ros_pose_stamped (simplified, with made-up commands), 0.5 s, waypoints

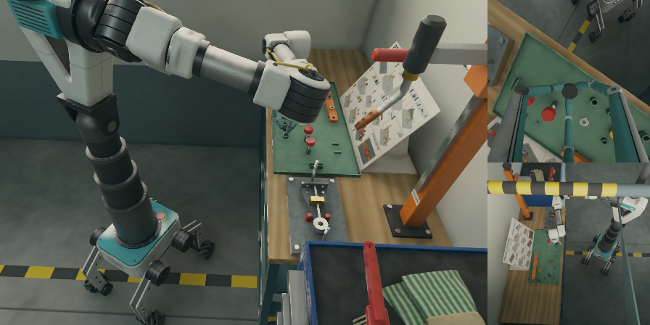R 419 -451 840, -15 -9 -98, 85 50 -17, 28, tips 0 -18 199, 19 11 199, -19 11 199. Base. Camera -432 -735 1583, 61 33 -72, 49 -87 2
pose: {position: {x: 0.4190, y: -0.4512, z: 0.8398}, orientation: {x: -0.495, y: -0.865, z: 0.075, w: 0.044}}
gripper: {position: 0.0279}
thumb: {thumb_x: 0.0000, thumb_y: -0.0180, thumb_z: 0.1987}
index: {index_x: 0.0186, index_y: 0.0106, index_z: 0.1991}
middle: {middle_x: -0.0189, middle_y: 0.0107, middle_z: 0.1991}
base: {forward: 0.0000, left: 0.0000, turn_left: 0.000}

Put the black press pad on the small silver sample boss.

pose: {position: {x: 0.3008, y: -0.5062, z: 0.8498}, orientation: {x: -0.400, y: -0.915, z: 0.046, w: 0.030}}
gripper: {position: 0.0130}
thumb: {thumb_x: 0.0000, thumb_y: -0.0061, thumb_z: 0.1951}
index: {index_x: 0.0007, index_y: 0.0020, index_z: 0.1931}
middle: {middle_x: -0.0009, middle_y: 0.0011, middle_z: 0.1932}
base: {forward: 0.0004, left: -0.0004, turn_left: -0.001}
